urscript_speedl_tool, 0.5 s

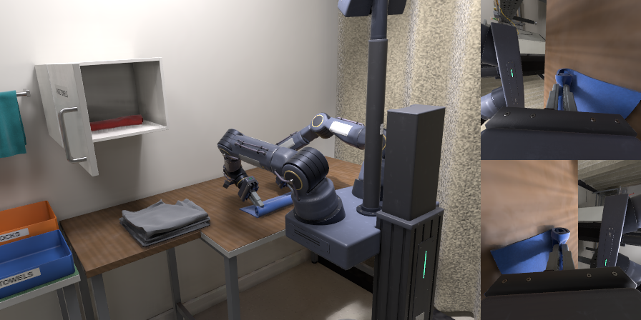R 226 626 1561, 49 56 -67, 33 -83 -45, 6. L 48 625 1429, 49 56 -67, -33 83 45, 8. Base. Camera 665, -2 28 96, 100 6 0

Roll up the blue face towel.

speedl(in_tool([-0.001, -0.033, -0.014, 0.18, 0.00, -0.01]), a=5) # right
rq_move(240) # right
speedl(in_tool([-0.002, 0.034, -0.015, -0.19, 0.00, 0.00]), a=5) # left
rq_move(238) # left
set_base([0.000, 0.000, 0.000])
